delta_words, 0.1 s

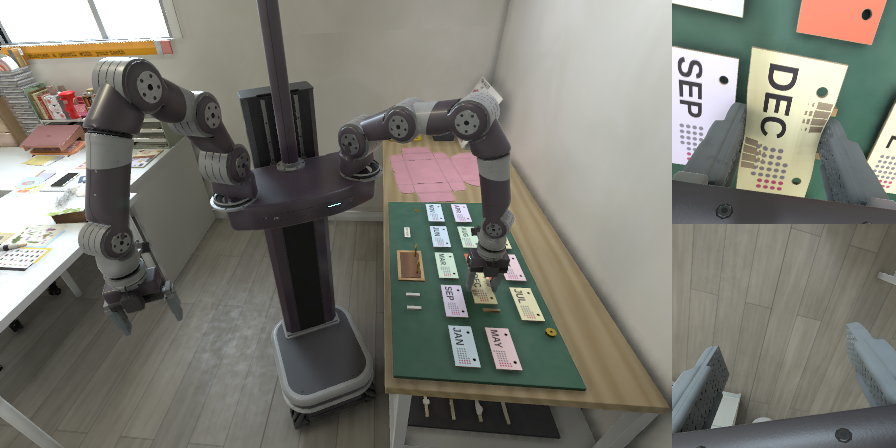R -425 587 476, 0 100 0, 94 0 33, 94. L 377 756 695, 1 100 -1, 99 -1 -10, 58. Base. Camera 1621, -3 59 80, 100 5 0

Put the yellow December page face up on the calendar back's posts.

R right 0 tipaway 0 L left 38 up 14 away 34 tipaway 0 close 1 B500500500
